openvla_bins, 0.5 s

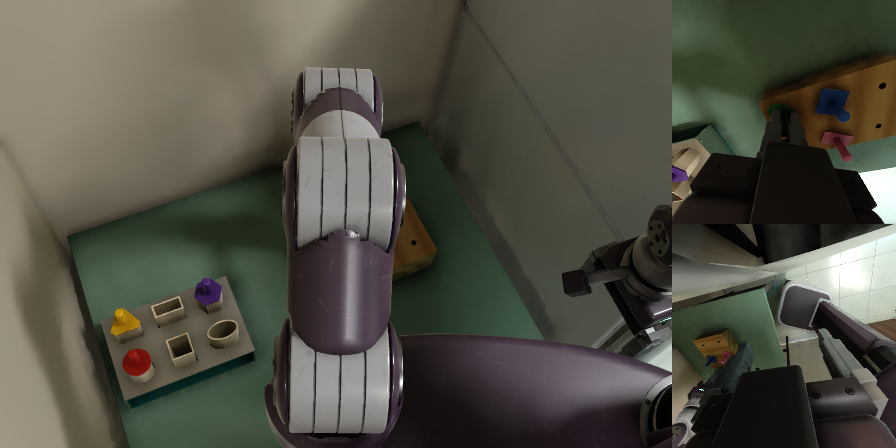R 337 115 938, -5 47 88, 35 83 -43, 94. L -24 9 1235, -5 47 88, 100 9 1, 12. Base. Camera 1175, 5 -47 -88

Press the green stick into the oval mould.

128 128 128 128 128 128 255 125 111 85 130 111 97 1 128 128 128
